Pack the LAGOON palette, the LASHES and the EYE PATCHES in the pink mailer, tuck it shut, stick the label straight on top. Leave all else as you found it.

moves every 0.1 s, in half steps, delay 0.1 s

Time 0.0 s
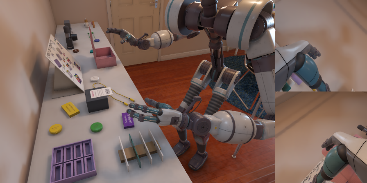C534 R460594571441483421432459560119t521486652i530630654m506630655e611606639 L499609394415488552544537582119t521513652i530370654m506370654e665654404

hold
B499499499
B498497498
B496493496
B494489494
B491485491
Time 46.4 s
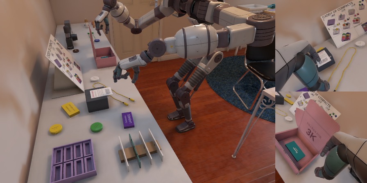C534 R425603635505600494428499431023t521527653i522588655m508554593e496618727 L480620454481598505597518519051t522491653i522394654m508446593e629554450

R467450612467466493500t500499500i500501500m500501500 L514514393453496473500
R468452610466466495500t499500500i500500501 L516518394453496473500
R468452609466468495500t500505499i500495499m500500499e507492516 L514518393455496474500
R476468578476478498500t500499500i500499500m500500499 L509514423467498481500
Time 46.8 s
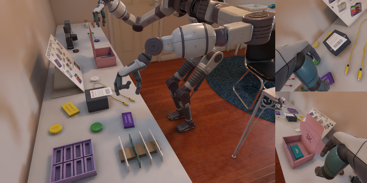C534 R419592657512596473446483417020t521530653i522586655m508555593e500615735 L484623431500596473598505518051t522491653i522394654m508446593e624553449

R488486534489490499500t500499500m500500501 L504506465483500490500
Rt500498501m500500501
hold
hold
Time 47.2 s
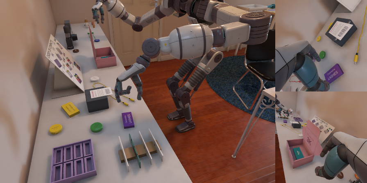C534 R417590661514594469450480416022t521529653i522587655m508554593e500615735 L485624426504594466598502518051t522491653i522394654m508446593e622553449

L497524494
L492558482
L490580474
L491582472e473508499
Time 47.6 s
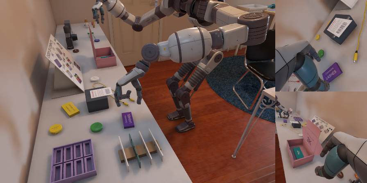C534 R417590661514594469450480416021t521529653i522587655m508554593e500615735 L484631424504594466598502518051t522491653i522394654m508446593e620554449

R500500500 L494574474499502502500
L498564476
L500550484
L501534489
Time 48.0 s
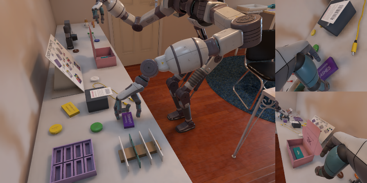C534 R417590661514594469450480416021t521529653i522587655m508554593e499615735 L483647418504594466599502517051t522491653i522394654m508446593e614556449

L502518492
Lt500499500
Lt500497500i500503500
Lt501494500i500506500
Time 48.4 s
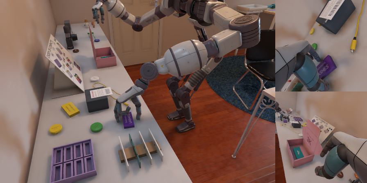C534 R417591661514594469450480416021t521529653i522587655m508554593e500615735 L483649418504594466599502517050t521491653i522394654m508446593e613557449

hold
Lt501494500i500505500
Lt500494500i499505500
Li500505500
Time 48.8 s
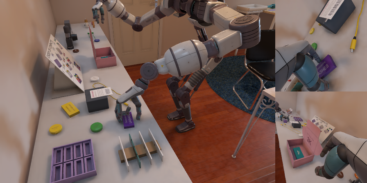C534 R417590661514594469450480416021t521529653i522587655m508554593e500615735 L483649418504594466598502517045t521489653i521402654m508446593e613557449

Lt501494500i500505500
Lt501494500i500505500
Lt501493500i500505500
Li501505500
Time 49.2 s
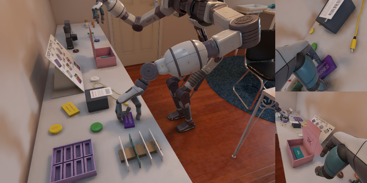C534 R417590661514594469450480416021t521529653i522587655m508554593e500615735 L483649417504594466599502517041t520487653i521406654m509446593e613557449

Lt502494501
Lt502494501i501505500
Lt502494500
Lt502494500i500504500
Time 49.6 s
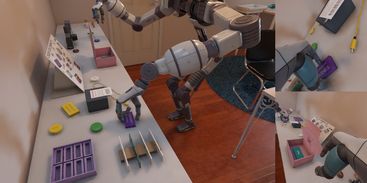C534 R417590661514594469450480416021t521529653i522587655m508554593e500615735 L483649417504594466599502517036t519484653i522411655m509446593e614557449

Lt502494500i500505500
Lt502494500
Li501505500
L501510498t503494500i501506500
Lt502497500i500503499
Lt503492499i501507498m500500498
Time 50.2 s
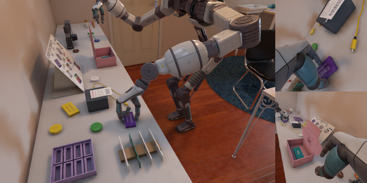C534 R417590661514594469450480416021t521529653i522587655m508554593e500615735 L483649417503594466599503517031t519482653i522414655m509446593e614557449

Lt503486499i502512497m500501496
Lt504484498i502514497
Lm500500496
Lt504484498i502513497m500500496
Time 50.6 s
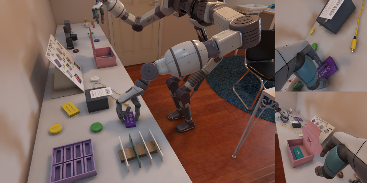C534 R417590661514594469450480416021t521529653i522587655m508554593e500615735 L483649417504594466599502517029t519481653i523416654m509446590e614557449

Lm500500496
Lm500500496
hold
L500500500m500500496
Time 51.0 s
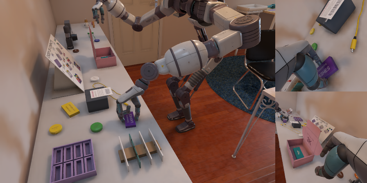C534 R417590661514594469450480416021t521529653i522587655m508554593e500615735 L483649417504594466599502517029t519480653i523416654m509446584e614557449

L497476510
L494446527m500500497
L488426553m500499498
L483424578e500482500
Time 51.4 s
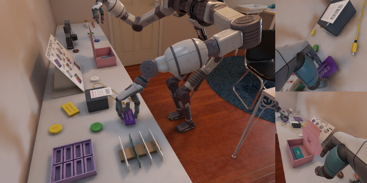C534 R417591661514594469450480416021t521529653i522587655m508554593e499615735 L482642421503594466599503517029t521480653i523416654m509446580e616555449

L476432592500498500500t501484498m500498498e487476499
L474442595501498498500
L475454601
L474456603
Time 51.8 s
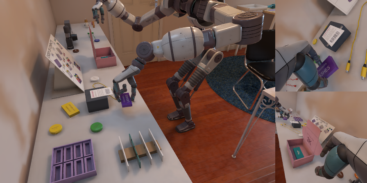C534 R417591661514594469450480416021t521529653i522587655m508554593e499615735 L477628440503594466598503518030t520480653i523415654m509444578e613552449

L475462605
L473466609501498498500e448482503
L473472609e442478504
L471474608
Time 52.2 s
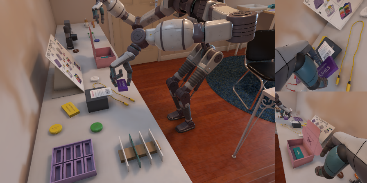C534 R417590661514594469450480416021t521529653i522587655m508554593e499615735 L472620462504594466598503518030t520480653i523415654m509444578e603549449

L473478609500498500500
L472480611
L472488611501498498500e419484516
L472494611e411480523
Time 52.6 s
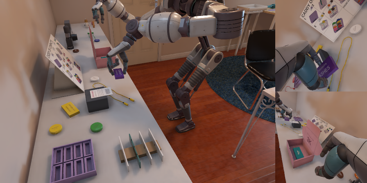C534 R417590661514594469450480416021t521529653i522587655m508554593e499615735 L466616485504594466598503520030t520480653i523415654m509444578e587546452

L469498611e405486529
L471506612501498498500e403494533
L469510611e403494537
L468514609500496500500e399496544
